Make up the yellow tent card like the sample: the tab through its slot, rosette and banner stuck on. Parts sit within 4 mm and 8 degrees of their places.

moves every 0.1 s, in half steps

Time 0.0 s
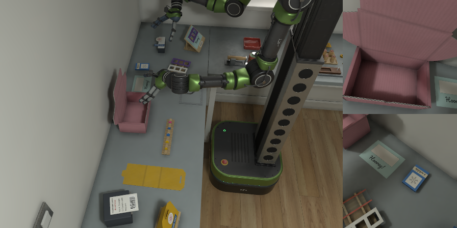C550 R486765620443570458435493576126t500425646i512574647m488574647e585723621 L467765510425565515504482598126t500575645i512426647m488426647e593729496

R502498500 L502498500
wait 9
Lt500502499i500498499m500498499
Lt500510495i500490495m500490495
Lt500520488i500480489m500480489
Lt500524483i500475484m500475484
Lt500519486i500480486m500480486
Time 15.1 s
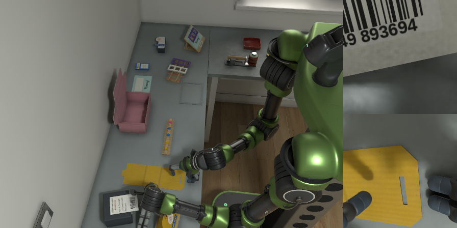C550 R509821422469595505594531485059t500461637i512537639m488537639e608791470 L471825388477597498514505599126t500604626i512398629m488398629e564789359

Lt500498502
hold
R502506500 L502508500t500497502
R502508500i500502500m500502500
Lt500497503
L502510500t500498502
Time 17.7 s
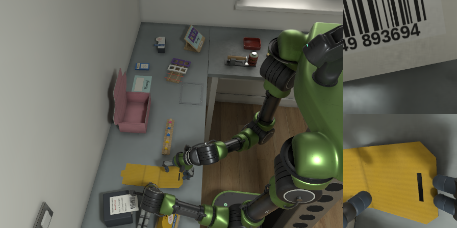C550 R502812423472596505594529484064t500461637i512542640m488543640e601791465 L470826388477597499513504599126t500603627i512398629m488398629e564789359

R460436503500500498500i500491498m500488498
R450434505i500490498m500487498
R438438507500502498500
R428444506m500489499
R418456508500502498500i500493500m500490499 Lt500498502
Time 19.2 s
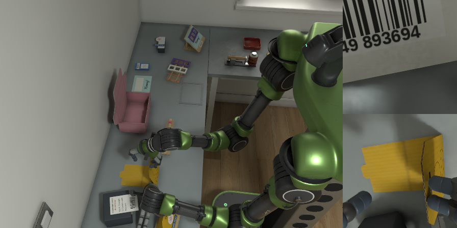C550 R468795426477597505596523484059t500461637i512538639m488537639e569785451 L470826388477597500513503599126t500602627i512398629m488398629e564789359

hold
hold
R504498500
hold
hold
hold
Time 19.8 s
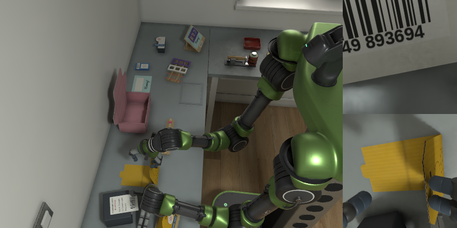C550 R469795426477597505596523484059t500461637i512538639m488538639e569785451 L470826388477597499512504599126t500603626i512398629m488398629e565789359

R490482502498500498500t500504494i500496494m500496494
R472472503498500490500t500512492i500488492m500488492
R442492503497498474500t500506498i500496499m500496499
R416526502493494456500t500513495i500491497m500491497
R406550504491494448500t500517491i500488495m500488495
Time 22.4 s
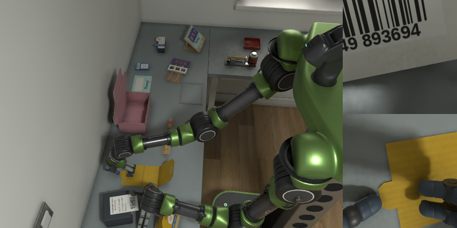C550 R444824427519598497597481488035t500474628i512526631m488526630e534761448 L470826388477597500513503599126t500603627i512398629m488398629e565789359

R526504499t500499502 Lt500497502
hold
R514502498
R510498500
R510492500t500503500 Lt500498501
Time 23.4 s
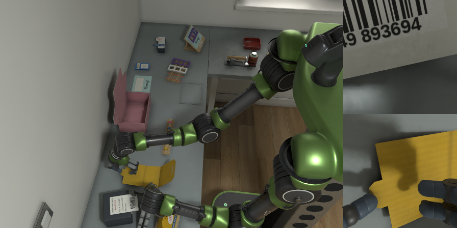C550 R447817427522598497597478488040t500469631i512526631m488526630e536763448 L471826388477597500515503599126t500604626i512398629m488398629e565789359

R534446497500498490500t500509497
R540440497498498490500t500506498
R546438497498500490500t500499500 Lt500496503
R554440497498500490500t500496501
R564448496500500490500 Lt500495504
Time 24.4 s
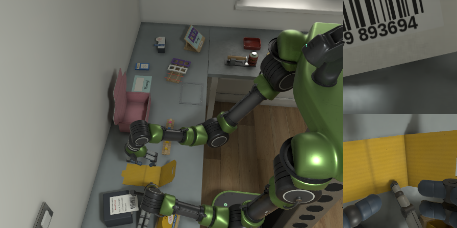C550 R473798425534594495593465488036t500473629i512526631m488526630e547772448 L471826388477597500515503599126t500603627i512398629m488398629e565789359

R538504497500500494500
R522512499500500496500
R510520500
R502522500
R498520502
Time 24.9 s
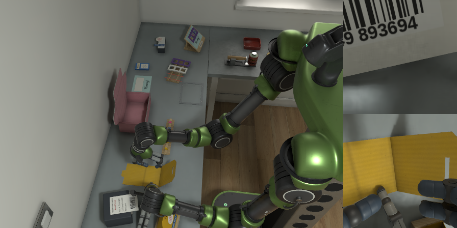C550 R478801424537593495592463488036t500473629i512526631m488526630e550775449 L471826388477597500515503599126t500603627i512398629m488398629e565789359

hold
hold
hold
R498474500
R488450502500502502500
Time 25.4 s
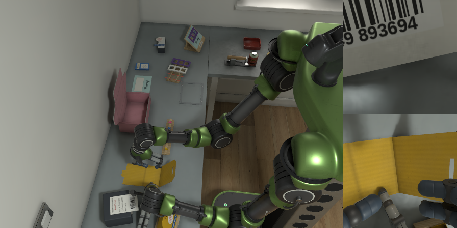C550 R477801424537593495592463488036t500473629i512526631m488526630e550774449 L471826388477597500515503599126t500603627i512398629m488398629e565789359

R456448505500502506500
R422466510502502508500
R400498512502500510500
R394526513502500512500
R400552512502500512500 Lt500497502
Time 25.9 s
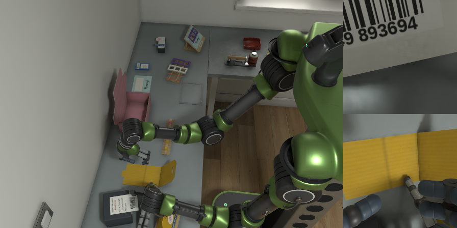C550 R461796426532595496594468487036t500473629i512526631m488526630e539766448 L471826388477597500515503599126t500603627i512398629m488398629e565789359

R410570510502500514500
R426586508500500514500
R442594507500500514500 Lt500498502
R460588505500502514500
R472570503502502512500
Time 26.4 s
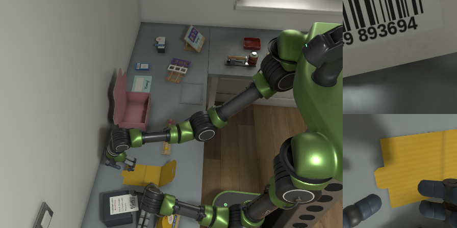C550 R445814428524597496596476487036t500473629i512526631m488526630e532759448 L471826388477597500515503599126t500604626i512398629m488398629e565789359

R486544502
R494520502
hold
Lt500495504
R502500500
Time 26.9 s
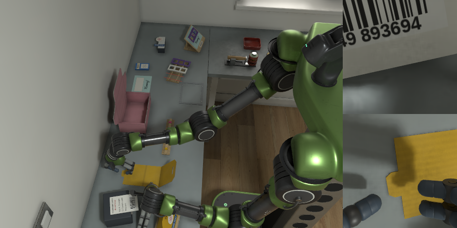C550 R442820428521598497597479486036t500473629i512526631m488526630e532759448 L471826388477597500515504599126t500604626i512398629m488398629e565789359

R502502500
R504510500 Lt500495504
R506522500
R506526500
R508524500
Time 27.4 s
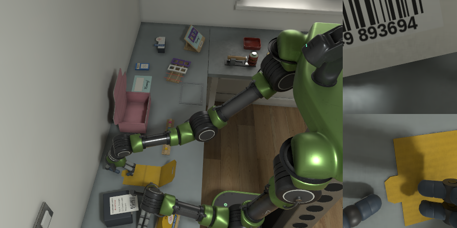C550 R443823428521598497597479486036t500473629i512526631m488526630e532759448 L471826388477597500515503599126t500603627i512398629m488398629e565789359

R508516500
R510510500 Lt500496503
R516508500
R520506498
R522506499
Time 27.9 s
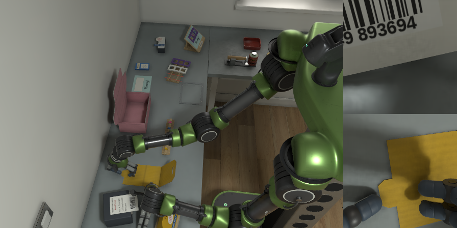C550 R445824428520598497597480486035t500474629i512526631m488526630e535762448 L471826389477597500515503599126t500602627i512398629m488398629e565789359

R522506499
R518504500t500498502
R514504500 Lt500497503
R510500500
R510494500t500502501 Lt500497503
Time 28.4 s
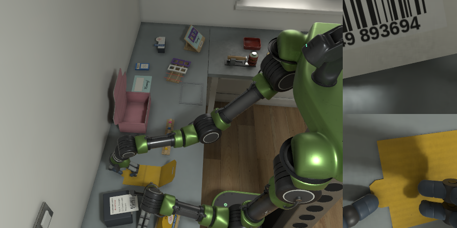C550 R447824427519598497597480486039t500470630i512526631m488526630e537764448 L471826388477597500515504599126t500604625i512398629m488398629e565789359

R508486500498500496500
R510478500t500504500
R510468500498500494500t500506498 Lt500494505
R514460500t500507498
R520452498500498492500t500508497 Lt500493506
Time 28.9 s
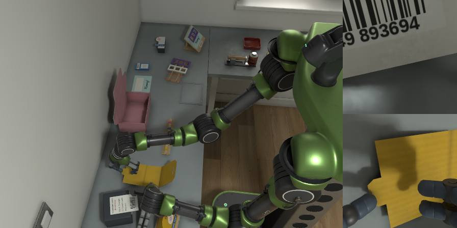C550 R448817428522598496597478486041t500468632i512526631m488526630e537764449 L471826388477597500515503599126t500604626i512398629m488398629e565789359

R528446497500498492500t500509497 Lt500494505
R540442495498500490500t500510496
R544436497498500490500t500502499
R552438497498500490500t500498500 Lt500494505
R560444495500500490500t500496501
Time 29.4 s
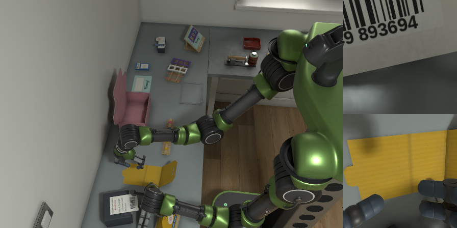C550 R458804426528596496595472487034t500475629i512526631m488526630e539766448 L471826388477597500515503599126t500603626i512398629m488398629e565789359

R568454494500500490500
R572462494498500488500
R574474492498500488500
R572484492498500490500
R562494493500500492500
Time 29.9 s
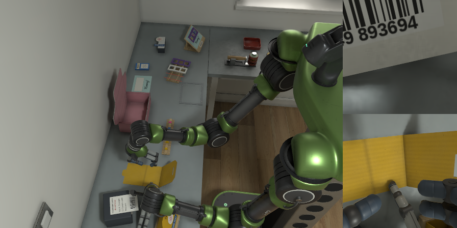C550 R474798425535594495593465487036t500473629i512526631m488526630e546772448 L471826388477597500515503599126t500603626i512398629m488398629e565789359

R546502497500500494500
R528510499
R514516498
R504522500500500498500 Lt500493505
R500522500
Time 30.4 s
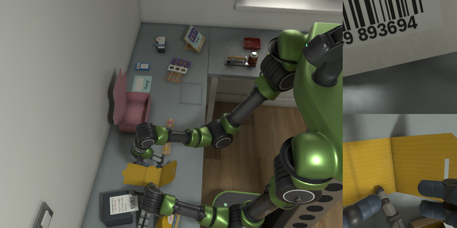C550 R479801424537593495592463487036t500473629i512526631m488526630e550775449 L471826389477597500515503599126t500602627i512398629m488398629e565789359

R498516502
Lt500495504
hold
Lt500496503
hold
R500496500
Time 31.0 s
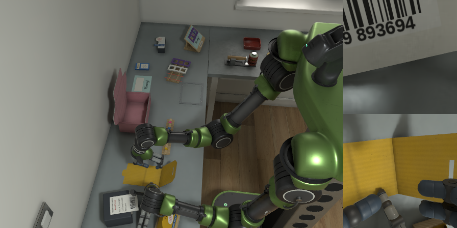C550 R478802424537593495592462487036t500473629i512526631m488526630e551775449 L471826389477597500515503599126t500602627i512398629m488398629e565789359

R496474500500502500500 Lt500496503
R486450502500504502500
R456450507500504506500
R422466510500502508500 Lt500497503
R400498514502502510500
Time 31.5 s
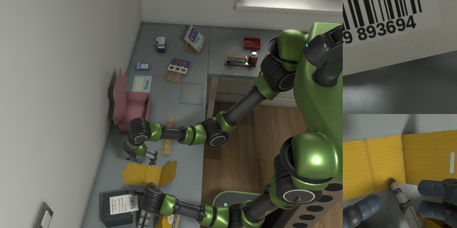C550 R469795425534594494593465485036t500473629i512526631m488526630e544770448 L471826388477597500515503599126t500603626i512398629m488398629e565789359

R394526515502502512500
R400552516502500512500
R410570514502500514500
R426586512502500514500 Lt500493506
R444594509502500516500
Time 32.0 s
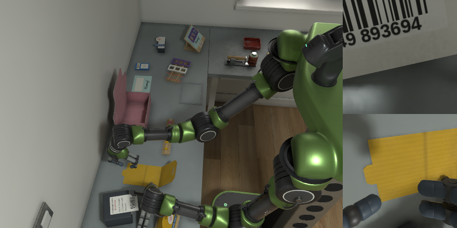C550 R448808428526596496595473484036t500473629i512526631m488526630e534761448 L471826388477597500515504599126t500604625i512398629m488398629e565789359

R460588505502500514500
R472572503500500512500 Lt500493506
R484544502500500508500
hold
hold
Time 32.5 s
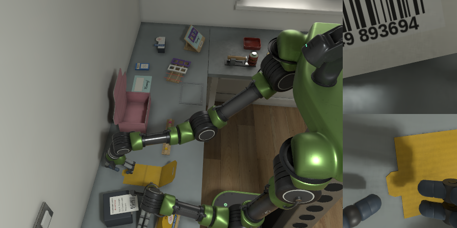C550 R443820429520598496597479484036t500473629i512526631m488526630e533760448 L471826388477597500515504599126t500604626i512398629m488398629e565789359

Lt500493506
hold
R502502502
R504510502 Lt500492506
R506520502
R506524502
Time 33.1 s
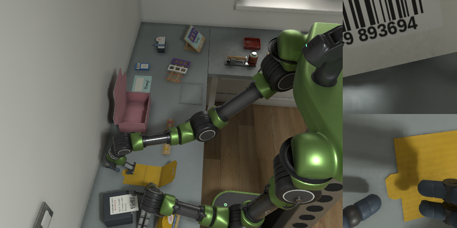C550 R443822429520598496597480484036t500473629i512526631m488526630e533760449 L471826389477597500515503599126t500602627i512398629m488398629e565789359

R506522500
R508516500
R510510498 Lt500495504
R516506498
R522506497502502498500
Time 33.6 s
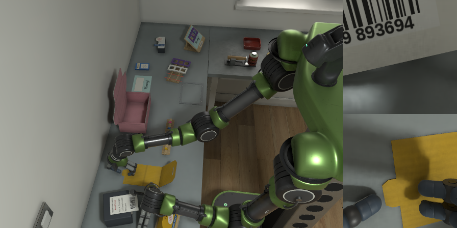C550 R445824429519598496597480484035t500473629i512526631m488526630e535762449 L471826389477597500515503599126t500602627i512398629m488398629e565789359

R526506497 Lt500495504
R524504497500500498500 Lt500495504
R518504498t500499502
R514504500 Lt500495504
R512500500500500496500
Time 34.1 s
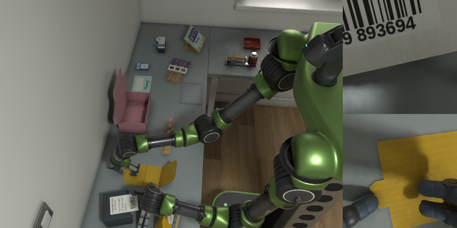C550 R448824428519598496597481484039t500470630i512526631m488526630e538765449 L471826389477597500515503599126t500602627i512398629m488398629e565789359

R510496500t500504500 Lt500496504
R510488500500500494500
R510478498t500507499 Lt500495504
R512468498500500494500t500508498
R516460496498500494500t500509497
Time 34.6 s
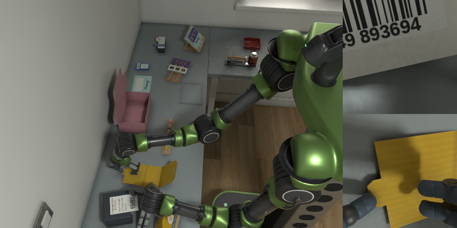C550 R448820428521598497596479483041t500468632i512526631m488526630e538765449 L471826388477597500515503599126t500604626i512398629m488398629e565789359

R524452497498500492500t500510497 Lt500494505
R530448495498500492500t500511496
R534440495498500492500t500501499
R540438495498500490500t500497500
R550440495500500490500t500496501
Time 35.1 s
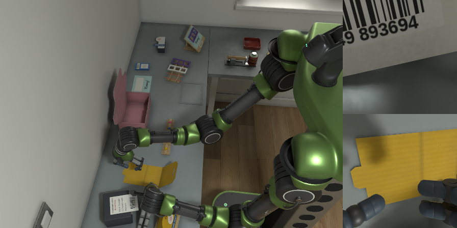C550 R455808427526596495595473484033t500476629i512526631m488526630e539766449 L471826388477597500515503599126t500603627i512398629m488398629e565789359

R558444493500500490500t500497501
R568452492498500490500
R574462490498500490500
R576474490498500490500
R572486492498498490500
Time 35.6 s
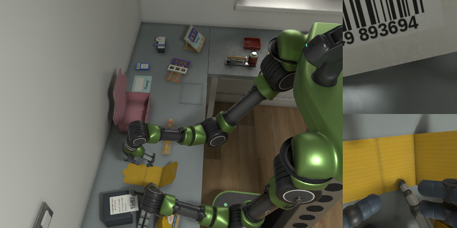C550 R470798425533594494593467484036t500473629i512526631m488526630e545771448 L471826388477597500515503599126t500603627i512398629m488398629e565789359

R560494493498498490500
R546502495
R528510497500500494500
R514516498
R504520500 Lt500495504
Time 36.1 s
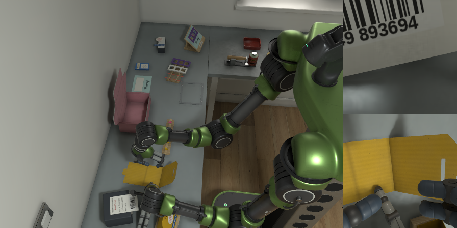C550 R479799424537593494591462485036t500473629i512526631m488526630e550775449 L471826388477597500515503599126t500603627i512398629m488398629e565789359

R500522500
R498516502
hold
hold
hold
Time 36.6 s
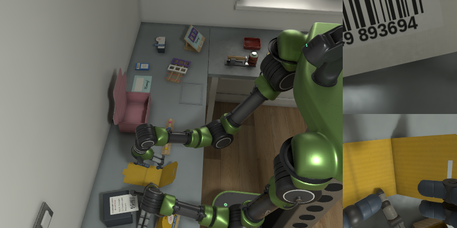C550 R479802424538592494591462485036t500473629i512526631m488526630e551775449 L471826388477597500515503599126t500603627i512398629m488398629e565789359

R494474500500502502500
R484450502500504502500 Lt500496504
R452448507500506506500
R420466514502504508500
R399498520502502510500
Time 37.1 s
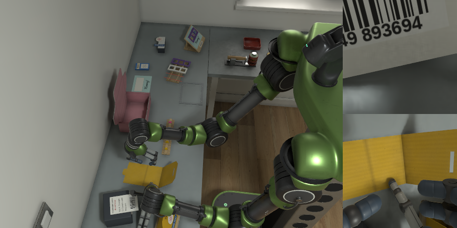C550 R469794425534594494592465482036t500473629i512526631m488526630e544770448 L471826388477597500515504599126t500604626i512398629m488398629e565789359

R393524521502500512500 Lt500494505
R399552520502500512500 Lt500493505
R410570516502500514500
R426586514502500514500
R444594511502500516500 Lt500495504
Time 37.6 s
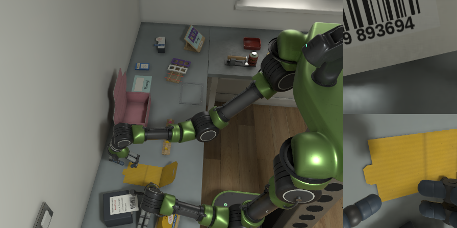C550 R449808429527596495594473481036t500473630i512526631m488526630e534761449 L471826389477597500515503599126t500602628i512398629m488398629e565789359

R460588507502500514500
R472574505502500512500
R484546504 Lt500496503
hold
Lt500496503
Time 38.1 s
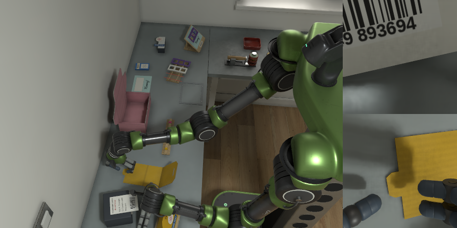C550 R443820430521598496596479481036t500473630i512526631m488526630e533760449 L471826389477597500515503599126t500602627i512398629m488398629e565789359

hold
Lt500497503
R502502500
R504510500500502500500
R506520500 Lt500495504
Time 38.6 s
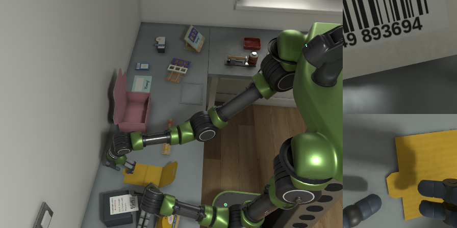C550 R444821430520598496596479481036t500473630i512526631m488526630e533760449 L471826388477597500515504599126t500605625i512398629m488398629e565789359

R508526500500502500500
R508526500 Lt500494505
R506518500
Lt500495504
hold
hold
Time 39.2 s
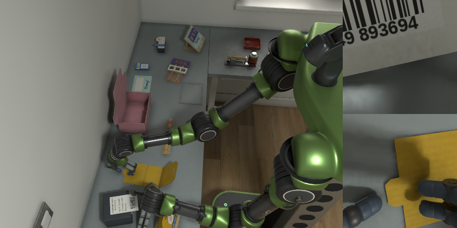C550 R444824430520598496596480480035t500474629i512526631m488526630e534761449 L471826388477597500515503599126t500603627i512398629m488398629e565789359

R508504500
R510502500t500498502
R516502498
R520502498
R522504499
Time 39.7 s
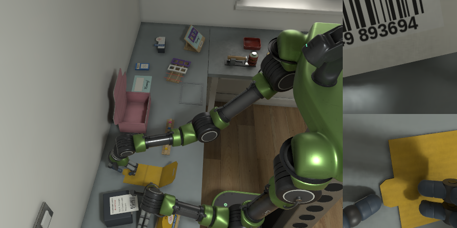C550 R446824429520598496596480480036t500473630i512526631m488526630e536763449 L471826388477597500515503599126t500603627i512398629m488398629e565789359

R522504499
R518502498
R512500498
R508498498t500501500
R508492498
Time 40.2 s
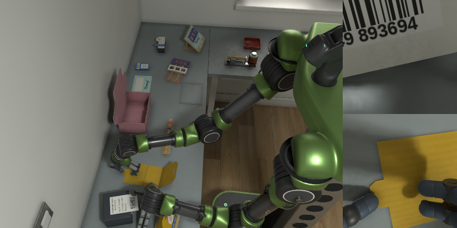C550 R448823429520598496596480480039t500470631i512526631m488526630e538765449 L471826388477597500515503599126t500603627i512398629m488398629e565789359

R508484498t500503499
R508478498500500496500t500504499 Lt500496503
R506482498t500506498
hold
Rt500507497
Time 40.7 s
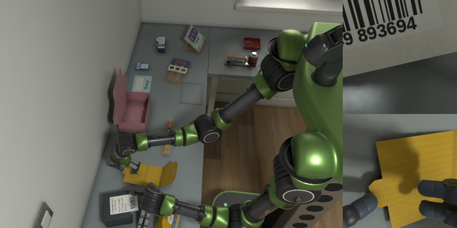C550 R449820429521598496596479480040t500469631i512526631m488526630e538765449 L471826389477597500515503599126t500602627i512398629m488398629e565789359

Rt500508497 Lt500497503
Rt500508497
Rt500508497 Lt500497503
R510494498498500498500t500508498
R512478498498500496500t500509498
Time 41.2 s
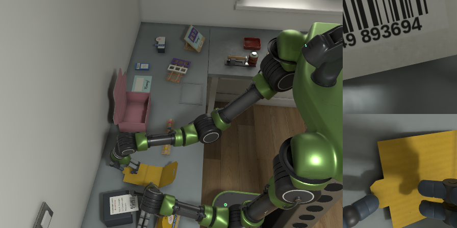C550 R449820429521598496595478480036t500473629i512526631m488526630e538765449 L471826388477597500515504599126t500605625i512398629m488398629e565789359

R516462498498500496500t500505499 Lt500494505
R520448496498500494500t500497501
R528444497498500492500 Lt500493506
R536440495498500492500t500495501
R546440493498500490500
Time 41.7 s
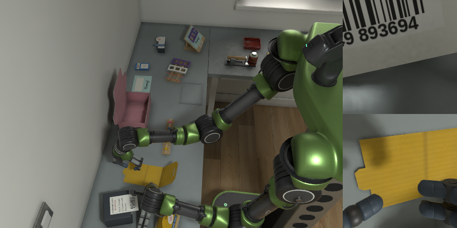C550 R454809428525597494594474480034t500474629i512526631m488526630e539766449 L471826388477597500515504599126t500604626i512398629m488398629e565789359

R556442491498500490500
R564448490498500490500 Lt500493505
R570456490498500490500
R574468488498498490500 Lt500493505
R574480488498498490500 Lt500495504
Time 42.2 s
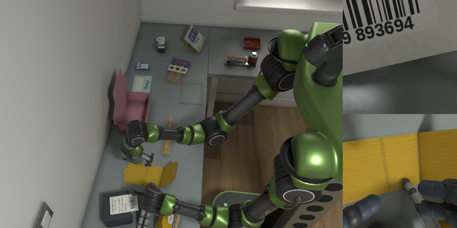C550 R468798426532595493593468481036t500473629i512526631m488526630e544770449 L471826389477597500515503599126t500602628i512398629m488398629e565789359

R566490488500500490500
R552498491500500492500 Lt500496503
R536506493500500494500
R522514497
R510518498 Lt500496504
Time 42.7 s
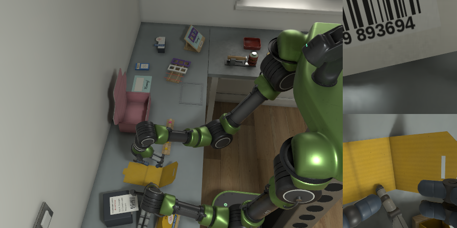C550 R479798424536593493591463481036t500473629i512526631m488526630e550775448 L471826389477597500515503599126t500602627i512398629m488398629e565789359

R500522500 Lt500496503
R498520500
hold
hold
R500500502
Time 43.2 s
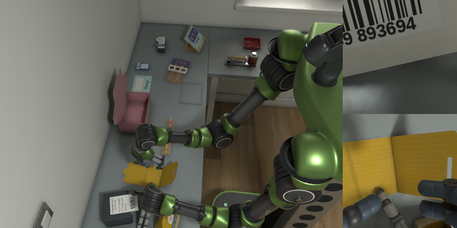C550 R479802424537593493591463481036t500473629i512526631m488526630e551775449 L471826389477597500515503599126t500603627i512398629m488398629e565789359

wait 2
Lt500496503
R500494500
R496472502500502500500
R486452504500504502500
R454450511500504506500 Lt500497503
